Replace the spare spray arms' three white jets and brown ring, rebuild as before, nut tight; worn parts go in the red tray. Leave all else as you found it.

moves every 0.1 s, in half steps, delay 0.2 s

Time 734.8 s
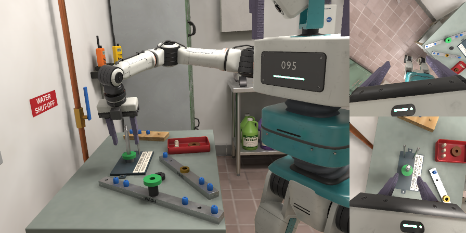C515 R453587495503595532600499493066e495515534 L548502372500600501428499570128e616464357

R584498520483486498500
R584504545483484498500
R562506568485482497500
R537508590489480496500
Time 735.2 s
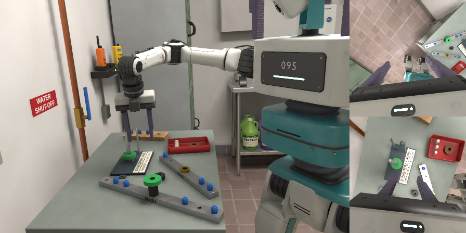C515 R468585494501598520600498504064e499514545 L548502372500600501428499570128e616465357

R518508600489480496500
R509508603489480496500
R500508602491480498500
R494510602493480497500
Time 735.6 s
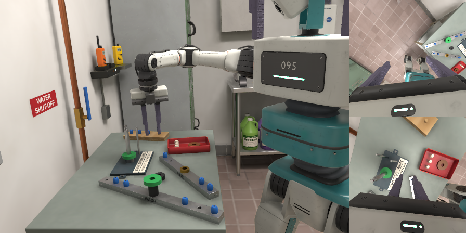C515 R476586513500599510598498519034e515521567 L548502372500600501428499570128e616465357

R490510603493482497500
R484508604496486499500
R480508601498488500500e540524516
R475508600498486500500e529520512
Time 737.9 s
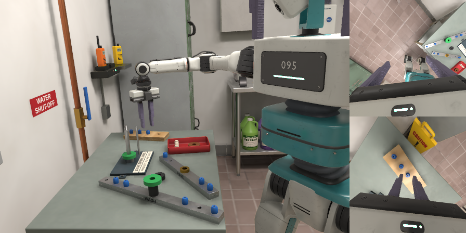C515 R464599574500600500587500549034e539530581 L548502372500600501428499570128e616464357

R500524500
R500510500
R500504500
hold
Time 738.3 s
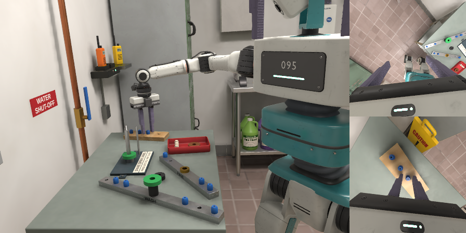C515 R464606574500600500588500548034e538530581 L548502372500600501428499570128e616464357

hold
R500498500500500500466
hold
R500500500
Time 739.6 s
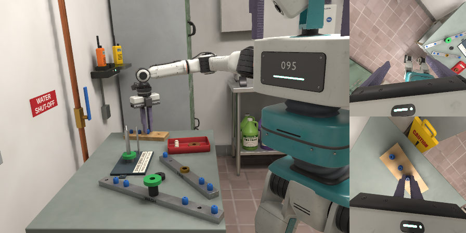C515 R464604574500600500587500549016e538531581 L548502372500600501428499570128e616464357

R530462413500486498500
R533470402500484498500
R535478398498482498500
R535484398498482498500e487498495
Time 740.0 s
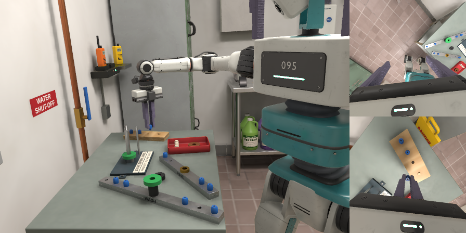C515 R469595559500600501582500557016e541531582 L548502372500600501428499570128e616464357

R534488396498482498500e477498491
R534490396500484498500e471492488
R536492396500484498500
R536496396498482498500
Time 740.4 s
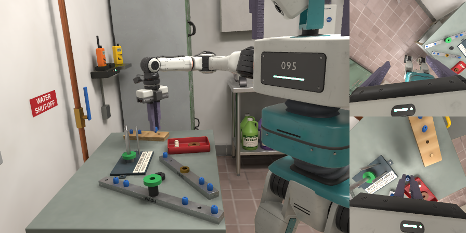C515 R477592536500600501574500567016e538531581 L548502372500600501428500570128e616465357

R535500398498482498500
R533502398498484500500
R535508400498484500500
R532514407498484498500
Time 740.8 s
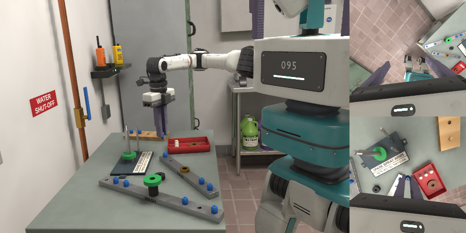C515 R484591514500600501564499576016e528526576 L548502372500600501428500570128e616464357

R522520432498488498500
R511522459498492500500
R506518482
R501512496
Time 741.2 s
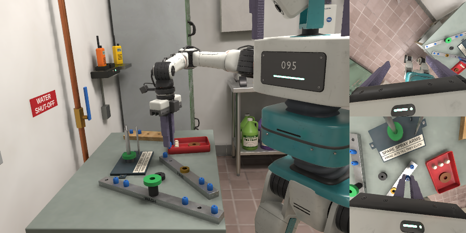C515 R490594496500600501556499583016e516522567 L548502372500600501428499570128e616464357

hold
R500502502
R500502500
hold
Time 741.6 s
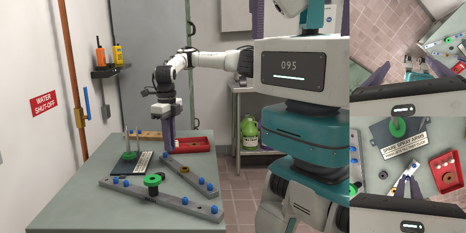C515 R491597495500600500555500583016e514522566 L548502372500600501428499570128e616464357

hold
hold
R498514502
R496528501
R498532500
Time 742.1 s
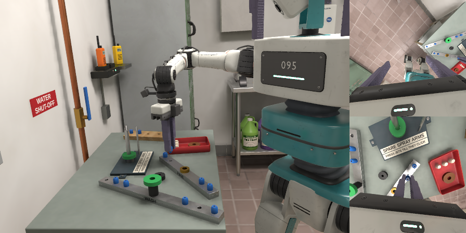C515 R491597495500600500555500583016e514522566 L548502372500600501428499570128e616464357

R500530500e496498493
R500524500
R498518500
R500522500
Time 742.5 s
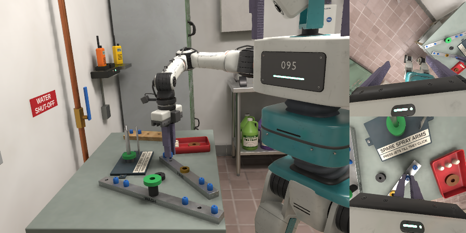C515 R491603495500600500555500583016e513523565 L548502372500600501428499570128e616464357

R500528502
R500538502
R500542502
R500536502
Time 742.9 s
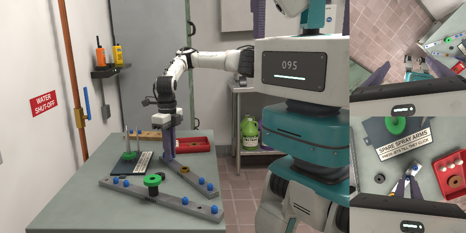C515 R490606495499600500556501583016e513523565 L549502372500600501428499570128e616464357

hold
R500516502
R500506502
R500504502
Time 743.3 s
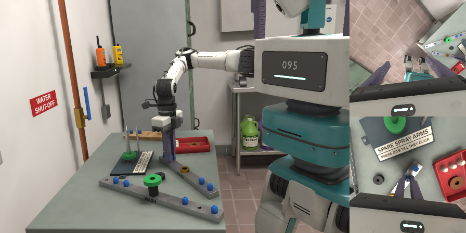C515 R490608495500600500555500583016e513524564 L549502372500600501428499570128e616464357

hold
hold
hold
R500500500
hold
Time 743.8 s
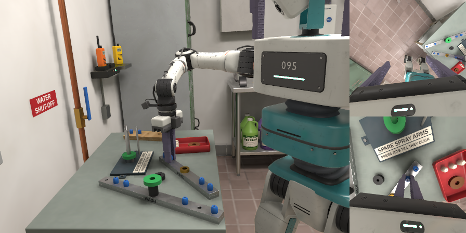C515 R490608495500600500555500583016e513524565 L548502372500600501428499570128e616465357

hold
hold
R500500500500500500512
hold
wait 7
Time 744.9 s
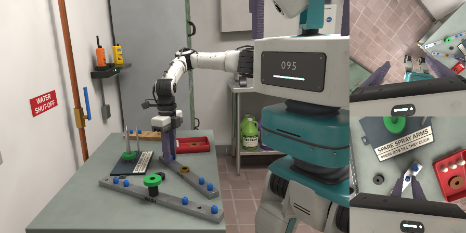C515 R490608495500600500556500583028e513524565 L548502372500600501428499570128e616464357

hold
R500486500
R500472500
R500466500
R500468500
R500480500
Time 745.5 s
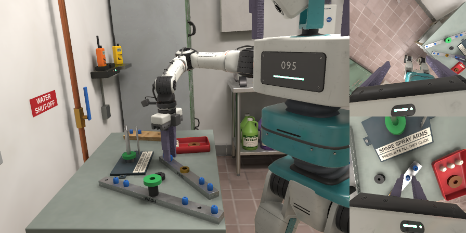C515 R490605495500600500555500583028e513523565 L548502372500600501428499570128e616464357

hold
hold
R500500500500500500472
hold
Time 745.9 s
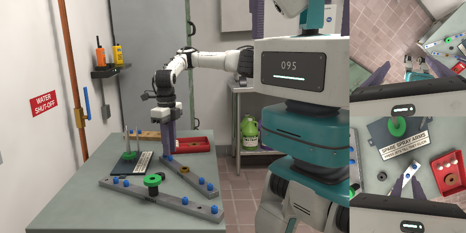C515 R490600495500600500555500583028e514523566 L548502372500600501428499570128e616464357

hold
hold
hold
hold
hold
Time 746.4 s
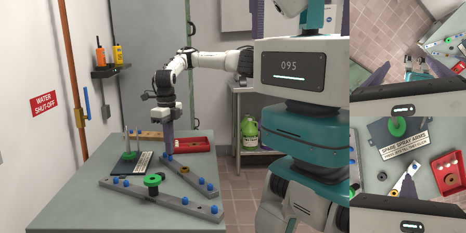C515 R490600495500600500555500583000e514523566 L548502372500600501428499570128e616464357

hold
R500510500
R500518500
R500522500
R500522500
R500528502
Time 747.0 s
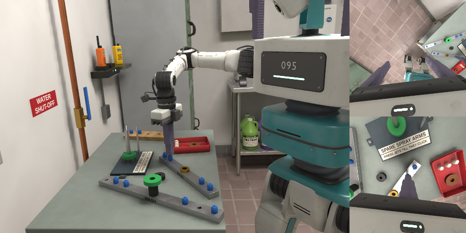C515 R490602495500600500555500583000e514523565 L548502372500600501428499570128e616464357

R500538502
R500546502
R500546502
hold
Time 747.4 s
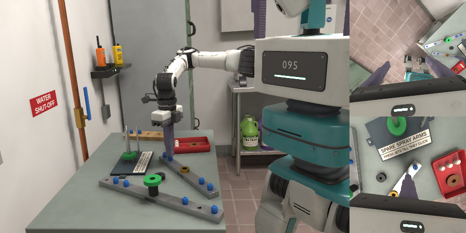C515 R490603495499600500555501583000e513523565 L549502372500600501428499570128e616464357

R501544504501500496500
R501524504
R501504504
R501500504
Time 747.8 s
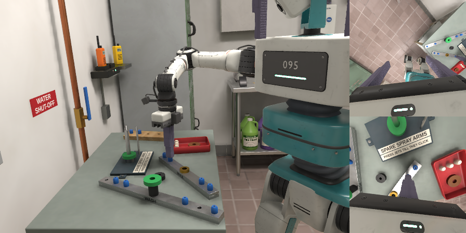C515 R490604494499600500555501583000e513523565 L549502372500600501428499570128e616464357

R502500502
hold
hold
R498484500
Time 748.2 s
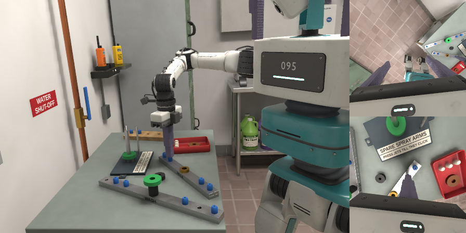C515 R490603495500600500555500583000e513524565 L548502372500600501428499570128e616465357

R495466507
R485458532500504500500
R473460561500506500534
R465470582500508500500
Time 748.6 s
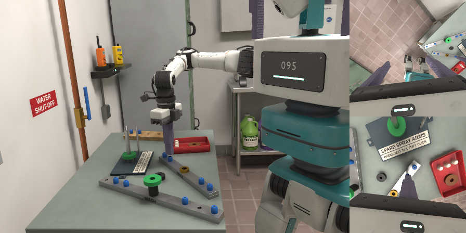C515 R490600495500600500555500583000e514523566 L548502372500600501428499570128e616464357

R460478589500508500500
R459484591500508500500
R459488593502508500500
R460490595502508500500
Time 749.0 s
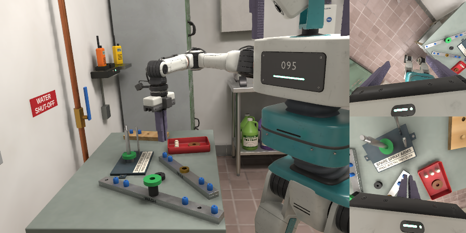C515 R483593512500600500560500580017e525525574 L548502372500600501428499570128e616464357

R459494593502508502500e530514514
R457496594502510502500e522514507
R457496594500510502500
R459500593500508500500
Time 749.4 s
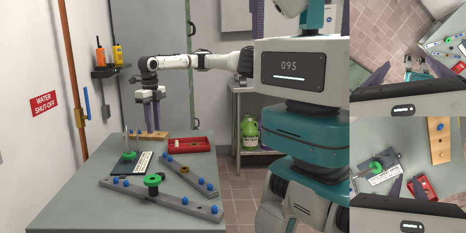C515 R474590533500600500565500576034e533528579 L548502372500600501428499570128e616465357

R460504595502508500500
R457506594502508502500
R457508592502508502500
R460512589502508502500
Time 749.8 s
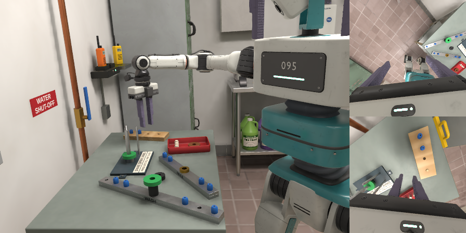C515 R465590553501600499570500571034e535529580 L548502372500600501428499570128e616465357

R463518580502508502500
R472524558
R483524535502502502500
R491520514502502502500
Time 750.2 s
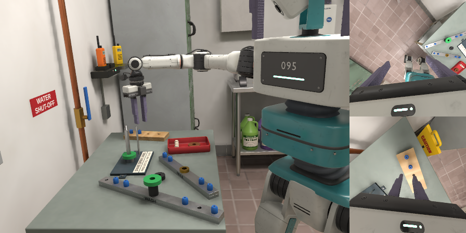C515 R456593573501600499574500567034e531527578 L548502372500600501428499570128e616465357

R497516503
R498510498
R500506498
hold
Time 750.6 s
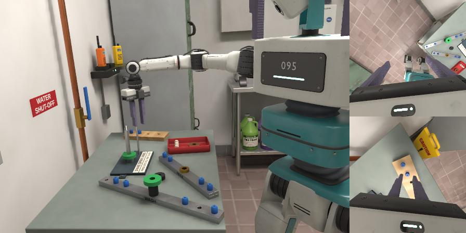C515 R454597578500600500575500566034e529527577 L548502372500600501428499570128e616465357

hold
hold
R498516500
R498532500
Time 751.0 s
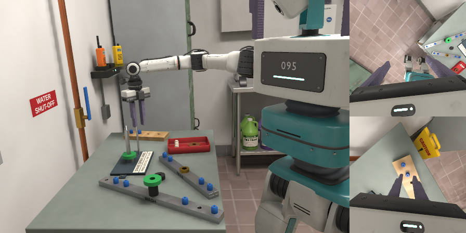C515 R454598577500600500575500566034e529527577 L548502372500600501428499570128e616465357

R498536500
R498534500
R498524500
R500512500
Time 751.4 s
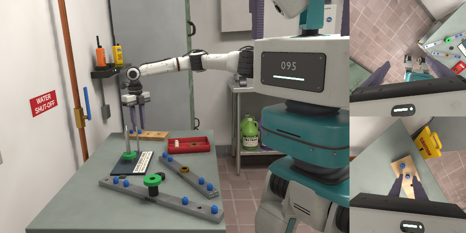C515 R454604577500600500575500566034e528527576 L548502372500600501428499570128e616465357

hold
hold
R500500500500500500466
hold
hold
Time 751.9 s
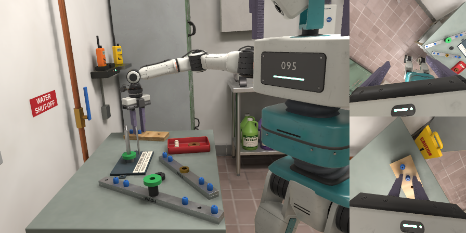C515 R454607577500600500575500566034e528527576 L548502372500600501428499570128e616465357

hold
hold
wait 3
R502482500
R506466492
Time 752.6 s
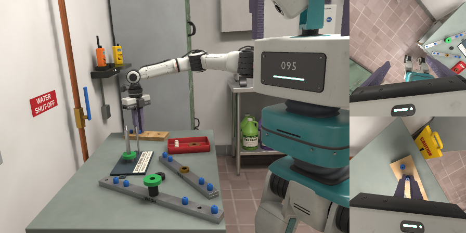C515 R454607577500600500575500566015e528527576 L548502372500600501428499570128e616465357

R524458468500498500500
R543458443500494500500e541514519
R551464425498494500500e541518518
R555472414498494498500e532516513
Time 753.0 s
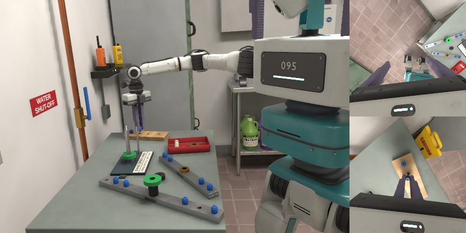C515 R456601574500600500575500566015e531527578 L548502372500600501428499570128e616465357

R553478408500494498500
R550482405500494498500
R543484400497494497500
R535488398497494497500
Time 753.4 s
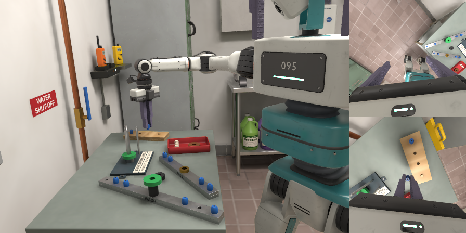C515 R467594557499600501572500570015e539531581 L548502372500600501428499570128e616465357

R525490394500494498500
R517490392498494498500
R505490392498494498500
R492494393498494500500
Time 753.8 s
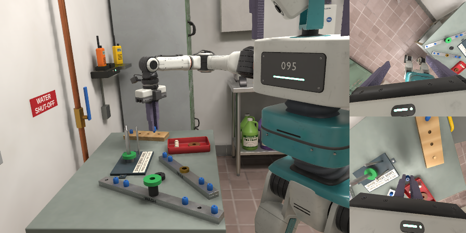C515 R475591534500600501568500573015e534529580 L548502372500600501428500570128e616465357

R480496394500494500500e424470443
R471496396500494500500e422462434
R457496401498494500500
R450500407498494500500
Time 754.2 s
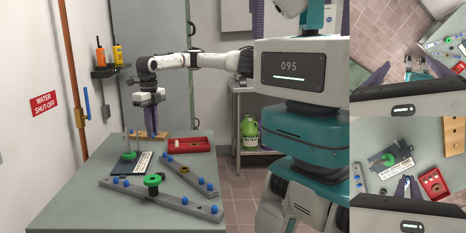C515 R474589511500600501565499576015e519523570 L548502372500600501428500570128e616465357

R441504411498494500500
R434506416498492500500
R429506420498492502500
R426510424498494502500
